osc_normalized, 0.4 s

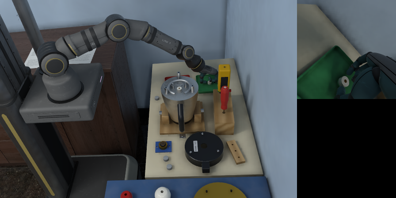R 650 185 9, 0 0 -100, 100 1 0, 17, tips 14 19 91, 14 60 92, 5 37 62. Base. Camera 550 -928 952, -13 73 -67, 99 6 -13

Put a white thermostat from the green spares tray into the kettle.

[0.000, 0.000, 0.000, 0.000, 0.000, 0.000, 0.75, 0.007, 0.031, 0.000, 0.006, -0.038, 0.000, 0.000, 0.000, 0.000, 0.000, 0.000, 0.000]
